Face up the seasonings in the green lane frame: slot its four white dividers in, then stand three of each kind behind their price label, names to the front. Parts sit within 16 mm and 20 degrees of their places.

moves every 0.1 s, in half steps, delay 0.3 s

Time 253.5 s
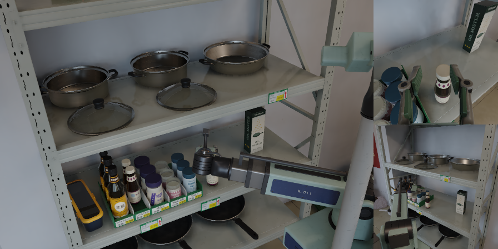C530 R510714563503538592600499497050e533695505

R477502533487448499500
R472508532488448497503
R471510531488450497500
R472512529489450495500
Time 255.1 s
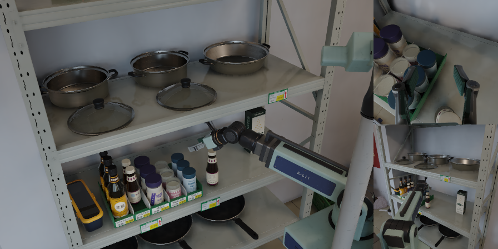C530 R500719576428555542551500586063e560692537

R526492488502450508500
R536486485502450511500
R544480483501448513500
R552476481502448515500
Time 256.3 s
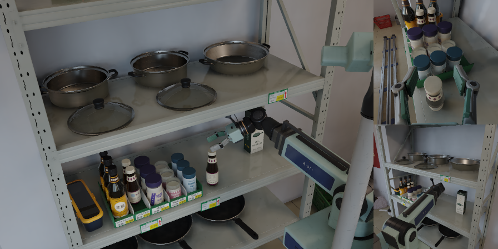C530 R519716571409539483482500598063e585698561

R527524510
hold
hold
R500502500
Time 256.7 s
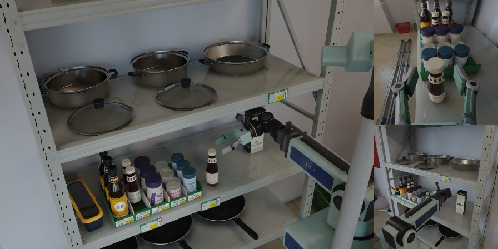C530 R528721574410528468466500594063e590706569

hold
hold
R478508493
R459514486
R445518479
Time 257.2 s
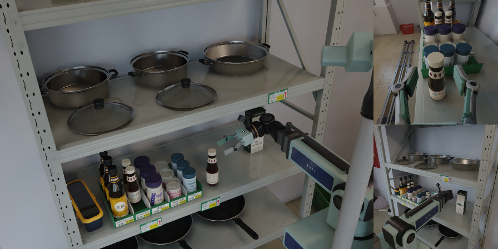C530 R528722574410528467465500594063e590707570

R440518478
R448516481499500502500
R456514484499500502483
R470510488
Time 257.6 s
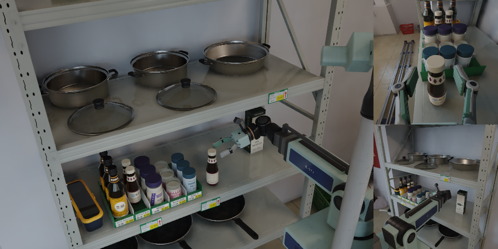C530 R522724571410528467465500594063e585708568

R481506493500500500500
hold
hold
hold
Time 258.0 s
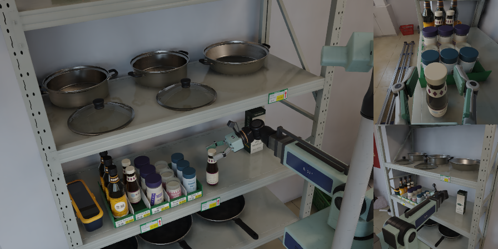C530 R516726569410527467465500594045e580710567

R500500500500500500460
R500500500500500500460
R500500500500500500465
hold
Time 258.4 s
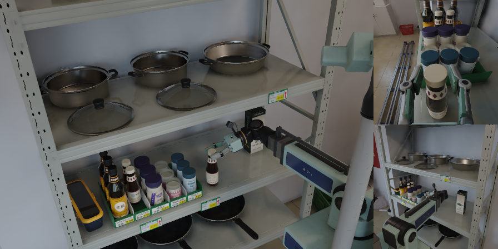C530 R516726569410527467465500594035e580710567

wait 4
R500482500
R500462496
R500442481500498500500
R500430460500496500500
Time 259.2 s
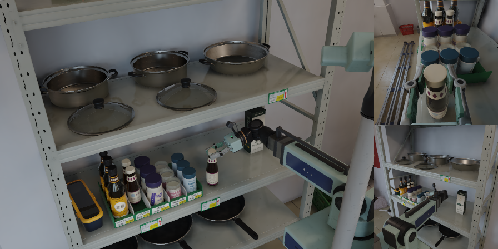C530 R516726569410527467465500594034e580710567

R492420431500492500500
R479418406499490502500
R460426389499488502500
R439440380499490502500
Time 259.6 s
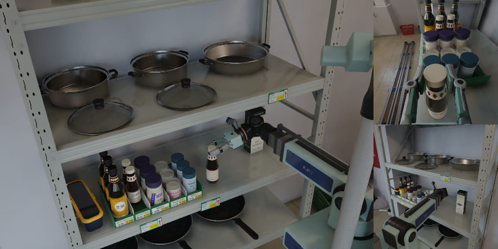C530 R515718566410528466464500593034e580702563

R415456384
R399470390499500502500
R383480404499512502500
R375484417499524502500
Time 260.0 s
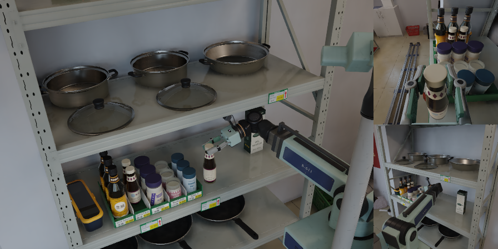C530 R509708550412528461459500591034e573695551

R374488434500536500500
R378488446500544500500
R391490459500550500500
R404492465501552503500
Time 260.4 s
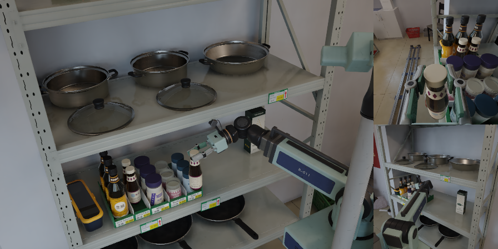C530 R492705535410528466465500594034e560693537

R421496468501554503500
R435498472501552503500
R448498474501548503500
R457496477501544503500
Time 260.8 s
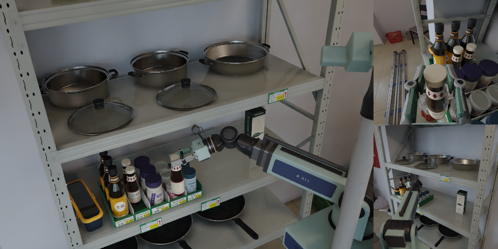C530 R475704528405529489489500599034e550692521

R465496480501538503500
R471498482501534503500
R475498484499534502500
R474500486500534500500
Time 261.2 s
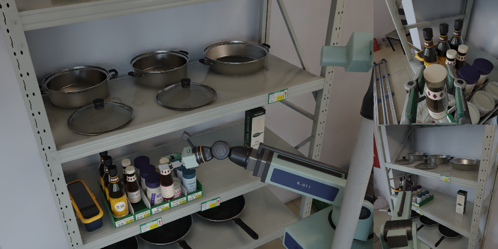C530 R467704525405528514514500599034e544692508

R471500486500536500500
R469500489500540500500
R463500491502544501500
R461500494501548503500
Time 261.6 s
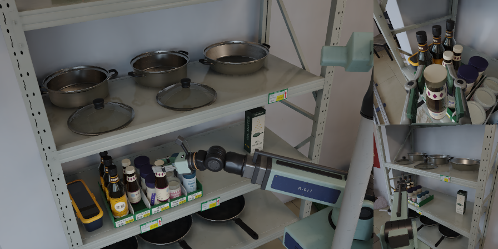C530 R463705522409528530531500595034e538693499

R456500498501552503500
R454498501501554503500
R452498505501554503500
R451498509502554501500
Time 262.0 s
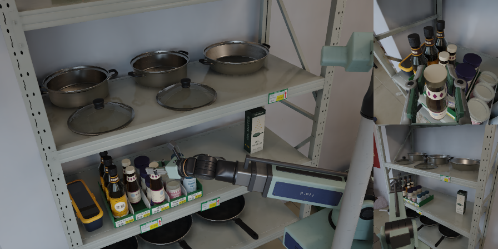C530 R457705521418528550552500586034e527693489

R454502513502554501500
R456504517500552500500
R458508518500552500500
R463508521500550500500
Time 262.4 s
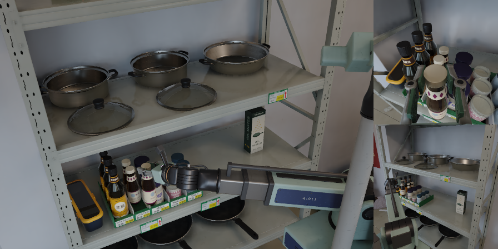C530 R450706522435528570573500568034e509693480

R467510522502546501500
R473510520502540501500
R478508519500534500500
R482508517500528500500
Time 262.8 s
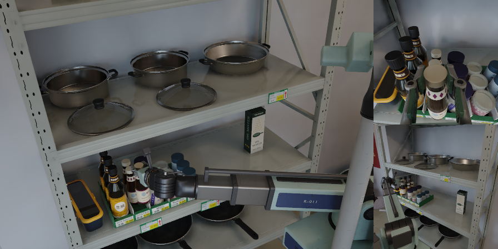C530 R443707525458528587590500543034e491694476

hold
hold
hold
hold
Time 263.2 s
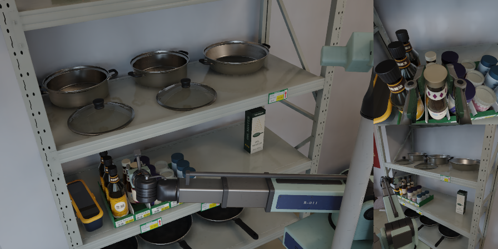C530 R439709528473527592596500528034e480695476

hold
R497516508
R494534513
R494550517
R493554515
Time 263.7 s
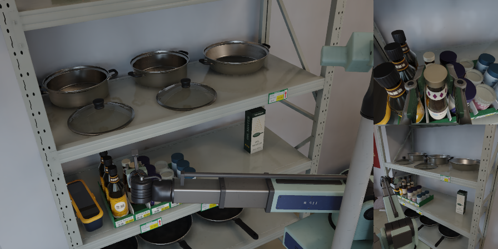C530 R439709528474527593596500527034e479696476

R496552509
R498548506
R499542502
R500536500
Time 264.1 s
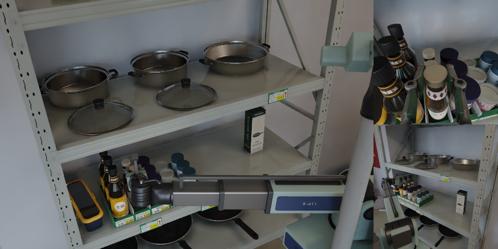C530 R438717531474527593596500527034e478703478

R500530500
R500522500
R502514501
hold
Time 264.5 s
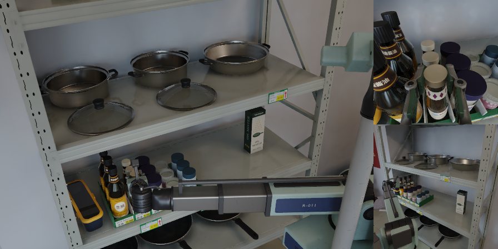C530 R438723531474527593596500527034e478708478

hold
R501502498
hold
hold
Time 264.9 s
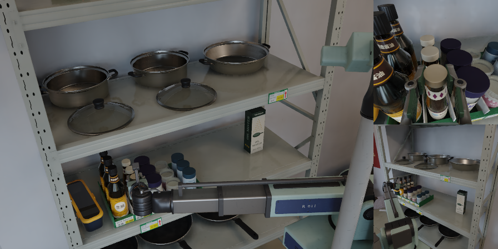C530 R438725531474527593596500527034e478709478

R500498500
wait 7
R500500500500500500511
hold
hold
hold
hold
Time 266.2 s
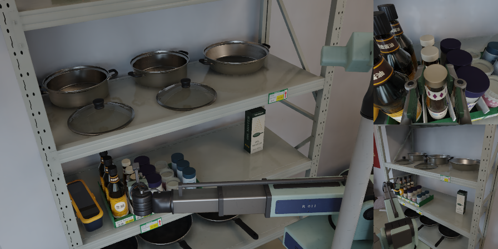C530 R438725531474527593596500527035e478709478

hold
R502498497
R505492482
R511482464500500500503
R519470441
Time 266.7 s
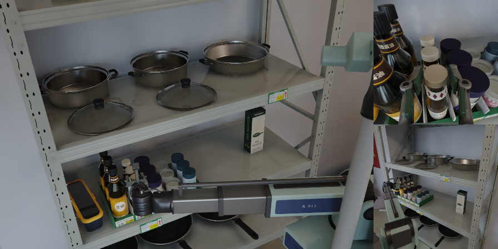C530 R438725531474527593596500527045e478709478

R529464421498502499524
R543462404494502498500
R556466394489502498532
R566472390488502497500
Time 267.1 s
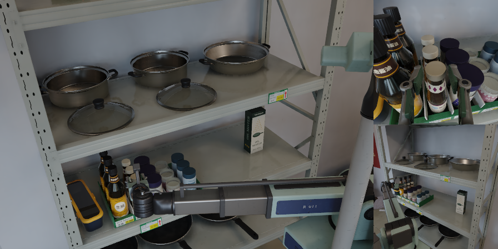C530 R441721522474528593596500527067e480706472

R568476394488502497516
R558482413491502496500
R544488435492502497500
R526492462
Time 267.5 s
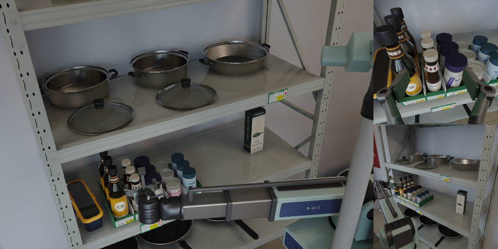C530 R450716506476533591597500526096e488700459

R513496480
R505498492498500499500
hold
hold
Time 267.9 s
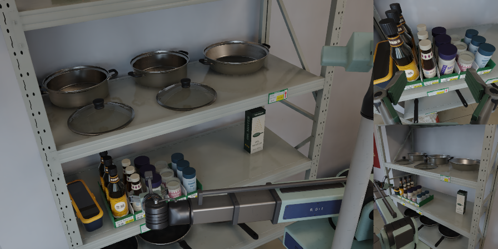C530 R455715499476536590597500525096e493697453

hold
hold
hold
hold
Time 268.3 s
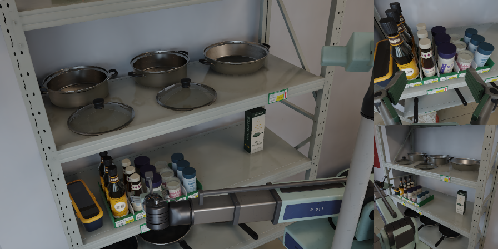C530 R455715499476537590597500526096e493696452

hold
hold
hold
hold
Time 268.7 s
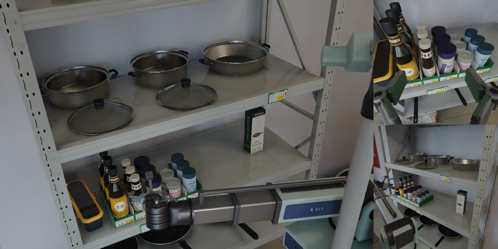C530 R455715499476537590597500526096e493696452

hold
hold
hold
hold
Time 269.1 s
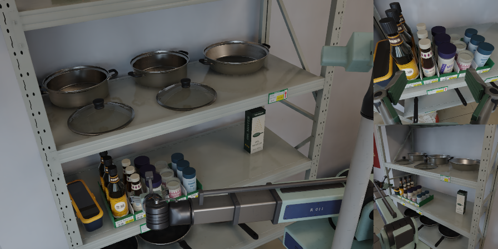C530 R455715499476537590597500526096e493696452

done
